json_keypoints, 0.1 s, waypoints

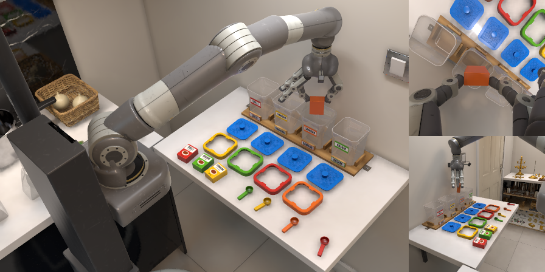R 747 -156 221, -1 1 -100, -55 83 1, 45, tips 0 -36 176, 30 116 164, 0 32 178, -30 118 163. Camera -301 -829 1193, 46 58 -67, 71 -70 -11
{"arm": {"points": [748.2, -157.5, 341.0, 765.2, -183.4, 220.6, 729.0, -129.1, 221.5], "thumb": [0.0, -36.4, 176.0], "index": [30.3, 116.1, 163.9], "middle": [0.0, 32.2, 178.1], "ring": [-30.3, 118.2, 162.7]}}

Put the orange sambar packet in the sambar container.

{"arm": {"points": [752.8, -160.4, 338.3, 767.1, -181.4, 218.3, 738.8, -139.6, 218.2], "thumb": [0.0, -34.8, 175.8], "index": [30.3, 116.0, 164.0], "middle": [0.0, 30.3, 177.3], "ring": [-30.3, 120.1, 161.5]}}
